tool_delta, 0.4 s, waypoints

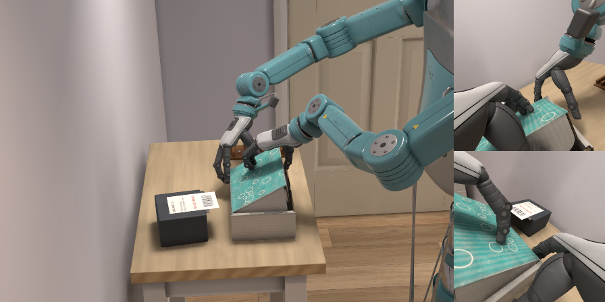R 5 916 1683, 29 91 -30, -86 11 -49, 95, tips 15 -8 124, 21 103 125, 4 101 125. L 62 867 1623, -12 93 34, 99 12 2, 66, tips 15 -3 124, 21 -81 125, 5 -88 124. Base. Camera 1798, -2 45 89, 100 4 0

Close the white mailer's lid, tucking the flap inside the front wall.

R500501500500499501499t500500500i501497501m500500500 L493504518507500503485t500490501i500500500m499504501 B501500500
